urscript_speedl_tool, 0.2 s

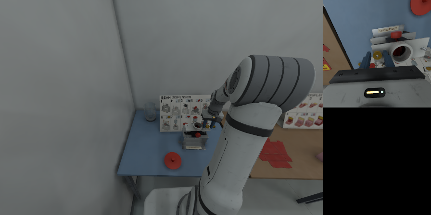R 301 539 470, 0 100 0, -100 0 8, 36. Base. Camera 728, 0 63 78, 100 0 0

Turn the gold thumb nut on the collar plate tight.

speedl(in_tool([0.002, 0.001, -0.035, 0.00, 0.00, 0.00]), a=5)
rq_move(170)
set_base([0.000, 0.000, 0.00])
